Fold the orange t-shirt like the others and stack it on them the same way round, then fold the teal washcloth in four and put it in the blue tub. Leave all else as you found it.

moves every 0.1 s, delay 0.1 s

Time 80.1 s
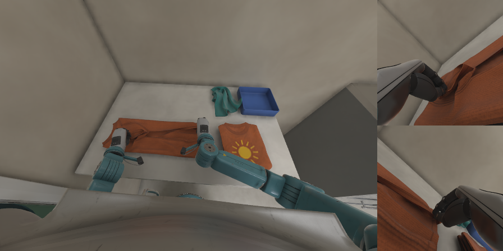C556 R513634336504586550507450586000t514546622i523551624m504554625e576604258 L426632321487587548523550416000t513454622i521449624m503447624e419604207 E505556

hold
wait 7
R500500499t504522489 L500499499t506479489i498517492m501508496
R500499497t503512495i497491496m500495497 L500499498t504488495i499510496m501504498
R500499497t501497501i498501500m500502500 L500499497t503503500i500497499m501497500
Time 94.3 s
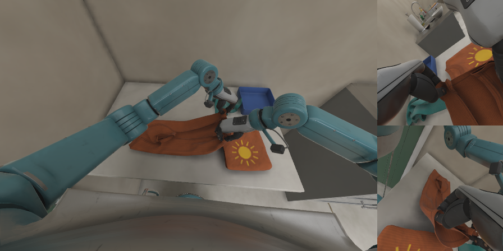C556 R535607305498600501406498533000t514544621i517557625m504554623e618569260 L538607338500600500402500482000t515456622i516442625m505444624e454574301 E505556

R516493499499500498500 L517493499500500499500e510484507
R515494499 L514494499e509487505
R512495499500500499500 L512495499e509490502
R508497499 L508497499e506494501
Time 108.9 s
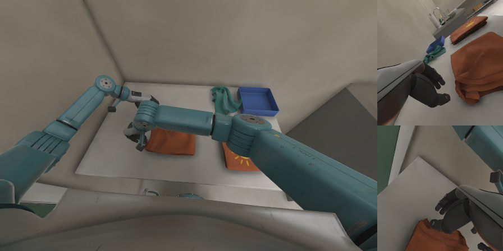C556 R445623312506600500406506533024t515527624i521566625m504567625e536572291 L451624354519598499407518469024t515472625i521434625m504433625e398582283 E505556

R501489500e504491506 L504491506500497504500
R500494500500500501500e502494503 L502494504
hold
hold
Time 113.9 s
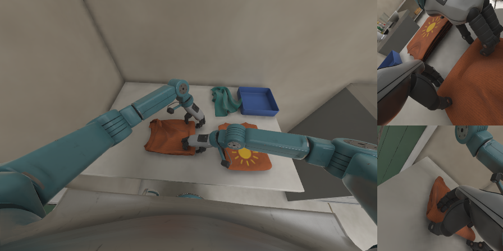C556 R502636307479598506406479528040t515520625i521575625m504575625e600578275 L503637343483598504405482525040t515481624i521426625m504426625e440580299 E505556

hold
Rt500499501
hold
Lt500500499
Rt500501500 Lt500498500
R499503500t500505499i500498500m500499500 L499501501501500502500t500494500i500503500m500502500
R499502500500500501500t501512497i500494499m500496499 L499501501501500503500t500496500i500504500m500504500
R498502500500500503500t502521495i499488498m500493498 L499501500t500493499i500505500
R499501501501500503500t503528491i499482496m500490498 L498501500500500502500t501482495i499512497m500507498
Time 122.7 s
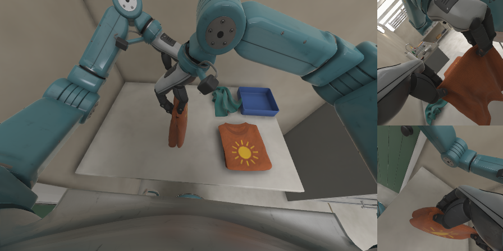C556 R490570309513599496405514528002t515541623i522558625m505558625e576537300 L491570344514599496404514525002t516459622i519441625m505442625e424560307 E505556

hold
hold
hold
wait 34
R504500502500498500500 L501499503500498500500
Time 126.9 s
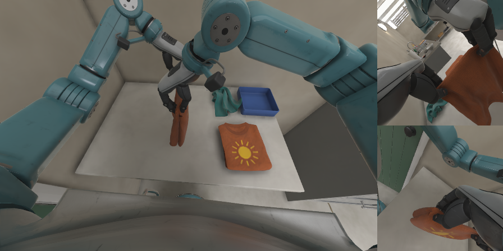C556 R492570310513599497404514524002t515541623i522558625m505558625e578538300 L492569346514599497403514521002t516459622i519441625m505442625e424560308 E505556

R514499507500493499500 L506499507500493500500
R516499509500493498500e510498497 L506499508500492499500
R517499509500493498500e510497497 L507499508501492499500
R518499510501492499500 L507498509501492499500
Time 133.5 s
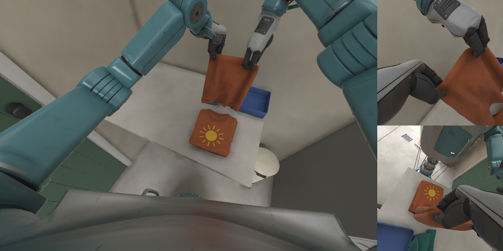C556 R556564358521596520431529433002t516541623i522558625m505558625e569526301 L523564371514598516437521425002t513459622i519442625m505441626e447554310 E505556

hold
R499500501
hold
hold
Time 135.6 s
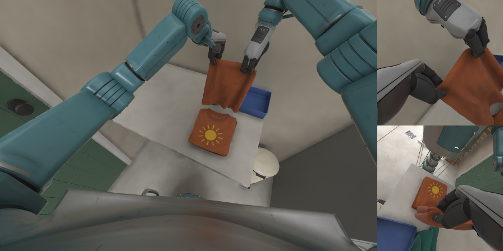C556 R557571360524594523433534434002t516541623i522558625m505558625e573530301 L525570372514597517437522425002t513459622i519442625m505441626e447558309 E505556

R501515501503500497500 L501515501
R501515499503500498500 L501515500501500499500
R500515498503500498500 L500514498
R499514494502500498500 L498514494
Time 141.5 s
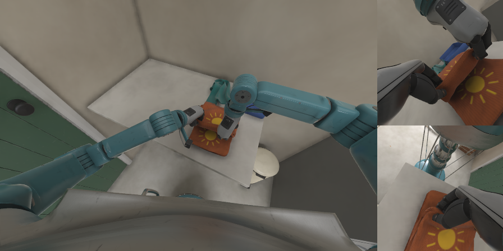C556 R541615317537586536438551441001t517541623i522557625m505557625e598561286 L508615330521595524439532428002t513459622i519442625m505441626e416596279 E505556

R495509487500500499500 L495510488501499499500
R495509488 L495509488
R496508489e500502499 L495508489
R496508490 L496507490501500500500
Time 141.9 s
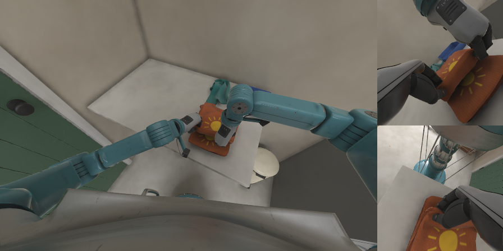C556 R538620311538585536439552441001t517541623i522557625m505557625e598563285 L506620324521594525440533427002t513459622i519442625m505441626e413599272 E505556

R497507491501500499500 L496507490
R497507491 L496507491
R497506492 L497506492
R498504495 L498504495500500499500
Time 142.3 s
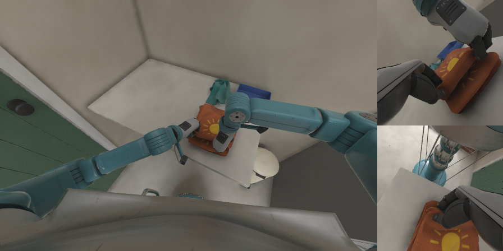C556 R537622308538585537439553441001t517541623i522557625m505557625e598565285 L504622320521594526440534428002t513459622i519442625m505441626e411600269 E505556

hold
hold
hold
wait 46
R499501498 L499501499
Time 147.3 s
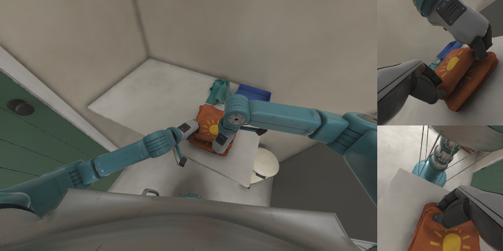C556 R537623307538585537439553441001t517541623i522557625m505557625e598565285 L504623319522594526440534428002t513459622i519442625m505441626e410600268 E505556

R498502497 L498502497501500500500
R497502496501500499500 L497502496
R497502495 L496503495501500499500
R496503495 L496503495
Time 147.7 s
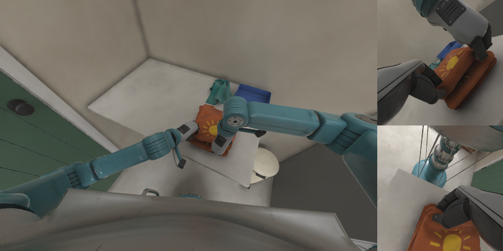C556 R536624305539584537439554442001t517541623i522557625m505557625e597566285 L503624318522594527440535428002t513459622i519442625m505441626e409601267 E505556

R496503495 L496503495501500499500
R497503495 L496503495501500499500
R498503496 L497503496
L498501498
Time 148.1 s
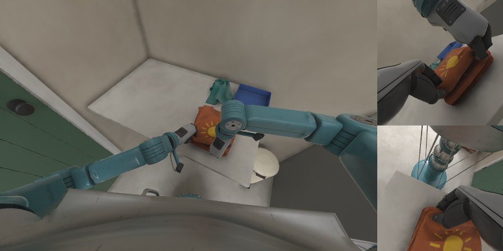C556 R534625303539584538439554442001t516541623i522557625m505557625e596567285 L502625316524593529440537429002t513459622i519442625m505441626e407601263 E505556

Lt505475488
L500501500500500500500
hold
hold
R500500499t502525488i498483492m500491496 L499500499t505476489i501519492m500511495
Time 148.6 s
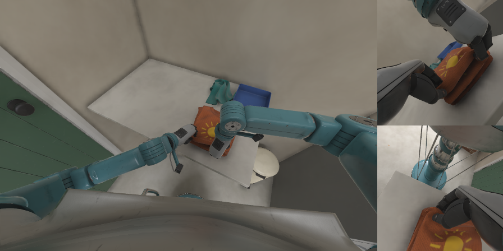C556 R534625303539584537439554442001t516541623i522557625m505557625e596567285 L502625316524593529440538429002t513459622i519442625m505441626e407601263 E505556

R500499499t501515494i499489496m500495498 Lt504486495i501512496m500507497
Rt499498500i500500499m500502500 L499500499t502502500i501501499m499499499
R499499499t499493501i500503500m500503500 L499499499t501507502i501498500
Rt499487501i500508500m500508500 L499499499t500512502i501493500m499493500
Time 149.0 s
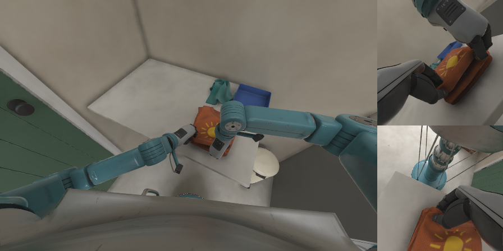C556 R534625303539584537439554442007t515537624i521559625m504560625e596567285 L501625316524593529440537429008t515463623i521441625m504440625e406601263 E505556

R499499499t499492501i500504501m500504500 Lt500508501i501496500m500496500
Rt500489500i500507500m500507500 L500499499t500510500i500492500m500492500
R500499499t500497500i500502500m500502500 Lt500502500i500499500m500499500e498498503
R499499499t500495500i500505500m500505500 L500499499t500505500i500495500m500495500
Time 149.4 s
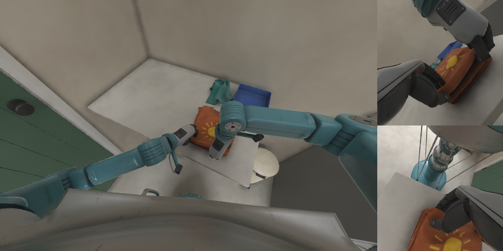C556 R534624302539584537440554441024t515527624i521566625m504566625e596567285 L501624315524593529440537429024t515473625i521434625m504434625e406601262 E505556

Rt500499500i500503500m500502500 L499499499t500501500i500498500m500498500
R499499499t500496500i500505500m500505500 L499499499t500505500i500494500m500494500
Ri500504500 L499499499
R498499496 L499499497499500501500
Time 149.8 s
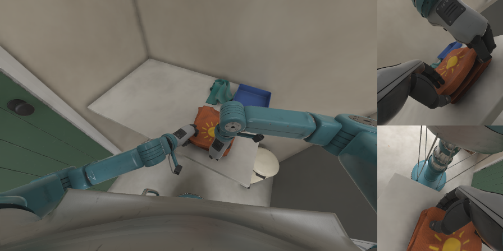C556 R533624302539584537439554442032t515523624i521570625m504571625e596567285 L501624315524593529440537429032t515477625i521430625m504429625e405600263 E505556

R497498493 L497498494497500502500
R496497491499500501500 L496497492496500503500
R495496491 L496496492496500503500
R495495491499500501500 L497495492496500504500
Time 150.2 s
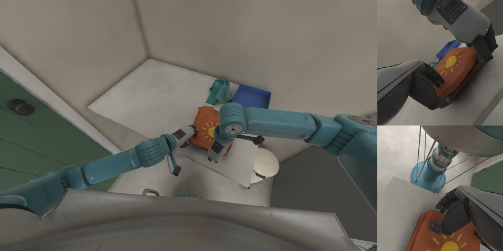C556 R532623299538585537439553441035t515522624i521572625m504572625e595567285 L500623312521595525439533428036t515478625i521428625m504427625e405600264 E505556

R496493491499500502500 L496493492495500504500
R496490491498500502500 L496490491494500505500
R496487492 L497487492494500505500
R497485495499500501500 L498486495494500505500
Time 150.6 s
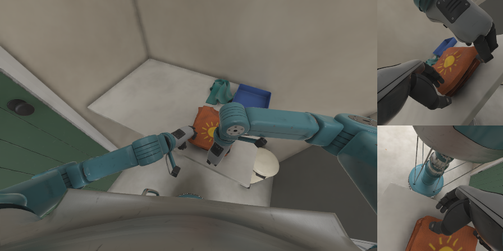C556 R530620295536586535438551440035t515522624i521572625m504572625e595567285 L498620308515597518438523425036t515479625i521428625m504427625e406599266 E505556

R499485498499500502500 L499485498495500504500
R501486500498500501500 L500485500496500504500
R501486501 L501485501496500504500
R500487501499500501500 L501486502496500503500
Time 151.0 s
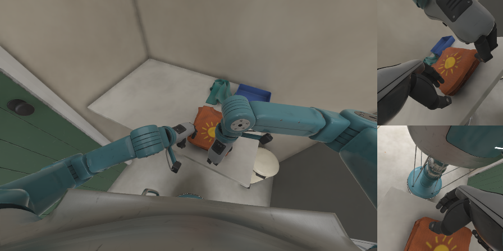C556 R530613294535587534437549439035t515522624i521572625m504572625e595565286 L497614307509599511436514424036t515479625i521428625m504427625e410598272 E505556

R500488502 L501488503496500503500
R501490503 L502489503
R502492503499500500500 L502491503498500502500
L501495501
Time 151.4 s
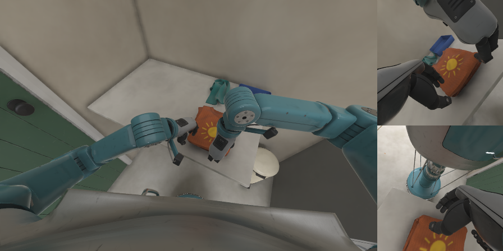C556 R530609295534588533437547439035t515522624i521572625m504572625e596562287 L498609308505600506436508424036t515479625i521428625m504427625e414596278 E505556

L500498500
R500500500
hold
R501499500 L500500501
R503498501500503501500 L501500503
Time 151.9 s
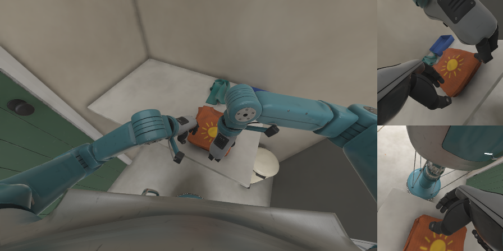C556 R530608295534588532437547439035t515522624i521572625m504572625e596562287 L498608308504600506436507424036t515479625i521428625m504427625e416596279 E505556

R506498503500505502500 L503501506500501500500
R508497504499507503500 L504501507
R508497504498507503500 L503500508
R508496504498508503500 L503500508500501500500
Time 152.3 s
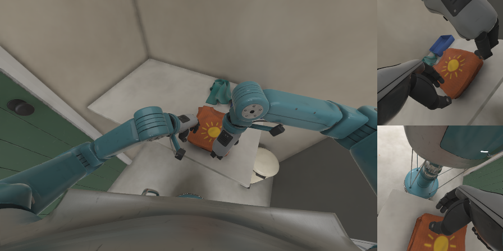C556 R533607296534590529430544443035t515522624i521572625m504572625e599561285 L499608311504600505435507424036t515479625i521428625m504427625e416595280 E505556

R510496505499509502500 L504500509
R511496506499509503500 L504500510
R511496506498510503500 L505500510500501500500
R511496507498511503500 L505500511
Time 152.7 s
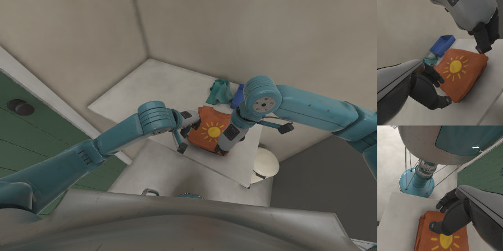C556 R537605298533592523422540452035t515522624i521572625m504572625e604560282 L500608315504600505434507425036t515479625i521428625m504427625e418594282 E505556

R512496507498511503500 L504500512500501500500
R513496508499511504500 L504501512500501500500
R513496508499511504500 L505501512500501500500
R514497508498512504500 L506500513500501500500
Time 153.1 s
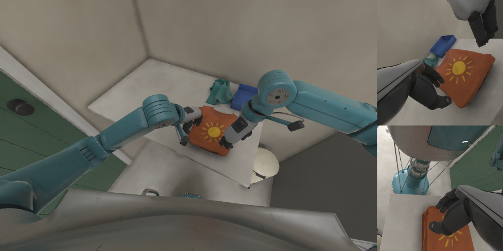C556 R542603301531594515413535465035t515522624i521572625m504572625e610559277 L502608319504600505433506426036t515479625i521428625m504427625e420593284 E505556

R514497510498513504500 L506500513500501500500
R515498510498513504500 L506501513500501500500
R515498510498513504500 L506501514500501500500
R515499511499514504500 L506500515500502500500
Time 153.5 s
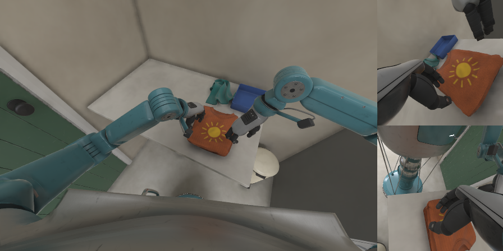C556 R548602305528596506406528481035t515522624i521572625m504572625e615558272 L505608325504600504432506427036t515479625i521428625m504427625e422592286 E505556

R515500511500514504500 L506500515
R517500511500514504500 L506500515500501500500
R518500512501514504500 L506501514500501500500
R518500513501515504500 L506501515500501500500
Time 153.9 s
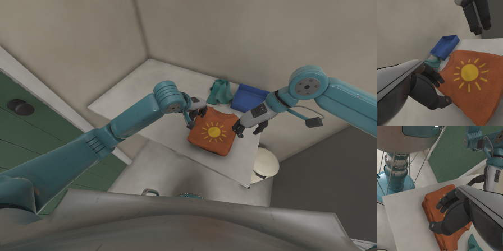C556 R555602309522598501402522501035t515522624i521572625m504572625e620557266 L508608331504600504430506428036t515479625i521428625m504427625e425590289 E505556

R517500513501515504500 L506500516500501500500e505493508
R517500513501515504500 L507500515500502500500e505493508
R518500513501515504500 L506501515
R517500514501515504500 L506501515500501500500
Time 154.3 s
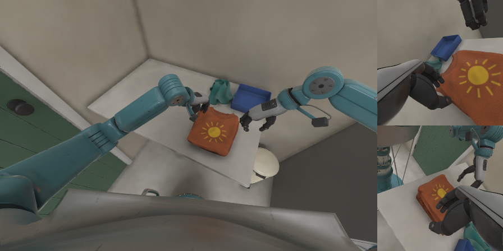C556 R563602315515599497405515526035t515522624i521572625m504572625e624555258 L510609339504600504429505430036t515479625i521428625m504427625e429587293 E505556

R515500514501514504500 L506500515501501500500
R514500514501514504500 L506500515
R513500514501514504500e504495494 L506501515500501500500
R511500514502514503500 L506500515500502499500
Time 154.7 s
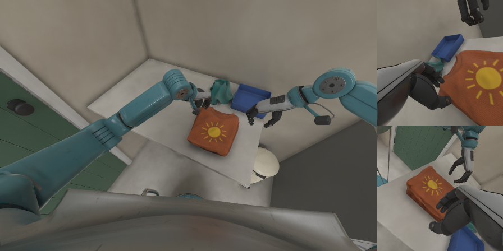C556 R569602321508600496411509545035t515522624i521572625m504572625e626554255 L513609345504600504428506431036t515479625i521428625m504427625e432584296 E505556

R509500514502514503500 L506500514
R507500513501514502500 L506500514500501500500
R507501513501514501500 L506501513
R506502513501513501500 L505501513500501500500
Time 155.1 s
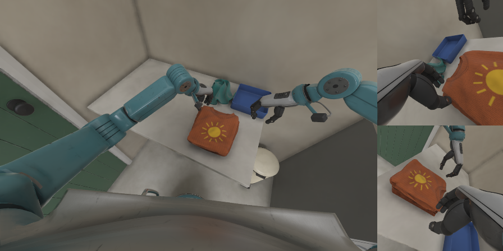C556 R572602326505600496421506561035t515522624i521572625m504572625e626554254 L515609350504600504426505433036t515479625i521428625m504427625e435583297 E505556

R505502512502512501500 L505500512500502500500
R504501512502512501500 L505500511
R504502511501512501500 L505500512
R504502511501511501500 L505500512501501500500
